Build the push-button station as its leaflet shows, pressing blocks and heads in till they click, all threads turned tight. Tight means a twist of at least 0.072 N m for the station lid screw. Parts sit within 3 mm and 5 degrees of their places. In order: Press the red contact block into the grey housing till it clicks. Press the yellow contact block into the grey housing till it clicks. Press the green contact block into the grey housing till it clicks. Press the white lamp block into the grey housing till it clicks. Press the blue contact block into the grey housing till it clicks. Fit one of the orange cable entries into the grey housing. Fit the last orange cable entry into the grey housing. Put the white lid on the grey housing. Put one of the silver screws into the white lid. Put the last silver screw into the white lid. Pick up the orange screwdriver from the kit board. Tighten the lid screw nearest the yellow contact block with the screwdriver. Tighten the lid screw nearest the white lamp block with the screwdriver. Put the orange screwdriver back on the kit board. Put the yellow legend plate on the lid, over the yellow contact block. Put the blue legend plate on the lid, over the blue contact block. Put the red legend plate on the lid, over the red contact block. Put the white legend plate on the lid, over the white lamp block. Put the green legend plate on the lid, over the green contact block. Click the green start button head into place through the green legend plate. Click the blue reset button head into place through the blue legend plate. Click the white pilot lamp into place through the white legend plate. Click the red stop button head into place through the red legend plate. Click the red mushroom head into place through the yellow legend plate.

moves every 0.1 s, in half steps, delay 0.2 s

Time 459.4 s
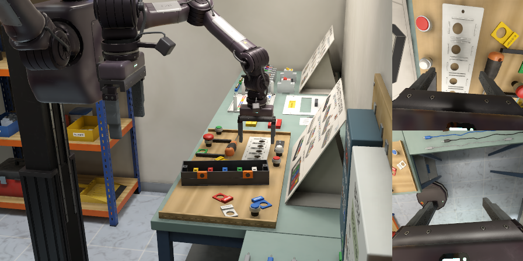C521 R459585470500600500476500403110e389507500 L541672650500600500403500523098e494561692

L500532500
L498524501
L498512501
hold
hold
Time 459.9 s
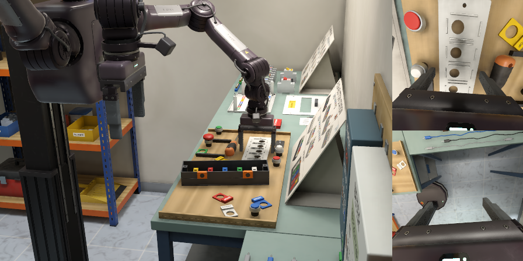C521 R460585469500600500476500403110e389507500 L541679650500600500403500524098e495565690

L498498501500500500460
L499498502500500500460
L499500502500500500460
hold
hold
L498498501499500498460
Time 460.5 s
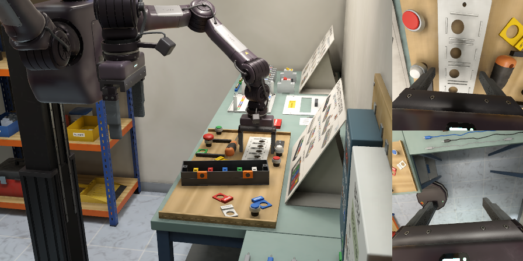C521 R459585469500600500476500403110e389507500 L541679650500600500403500524084e495565689

L498498501498500499490
L498498501500500500490
L498498501500500500490
hold
hold
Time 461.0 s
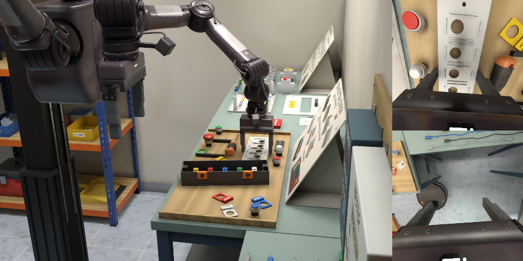C521 R459585470500600500476500403110e389507500 L541679650500600500403500524083e495565690

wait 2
L499482502
L499462502
L498442499
L496430499500498500500
L491440493500490500500
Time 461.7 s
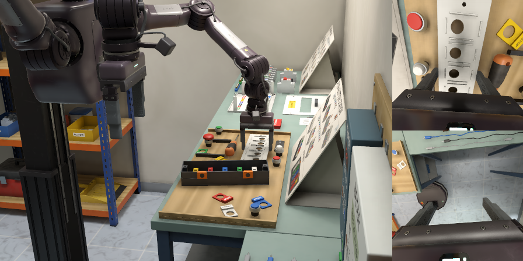C521 R460585470500600500476500403110e389507500 L541672650500600500403500524083e494561692

L485462485500480500500
L474482474500460500500
L465492461500444500500
L459498455500434500500
L456498450500430500500
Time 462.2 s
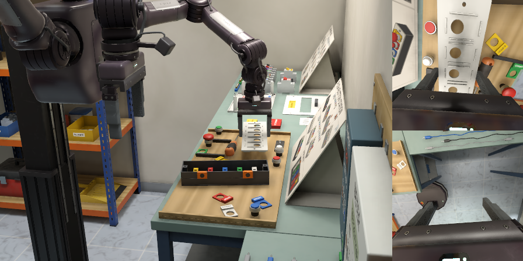C521 R459585470500600500476500403110e389507500 L537663646500600500400500501083e493558694

L454498449500428500500e509512482
L454498449500426500500e510512478
L454498449500426500500e513516477
L456498450498426499500e511518476
L456498450498428499500
